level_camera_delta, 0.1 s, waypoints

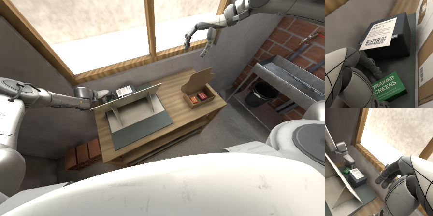R 147 283 486, -25 96 -15, -83 -14 54, 65, tips 12 11 134, 25 91 136, 7 92 136, -11 92 132. L -406 726 512, 15 99 -4, -48 4 -88, 41, tips 14 -20 134, 25 -77 135, 6 -78 136, -11 -77 132. Base. Head -11 58. Camera 1536, 0 85 53, 100 0 0

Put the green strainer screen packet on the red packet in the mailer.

R500500500501500500501t500500500i500500500m500500500r500500500 L500498501500500500484t501485497i499508499m500504499r500502499 B499501500 E501499
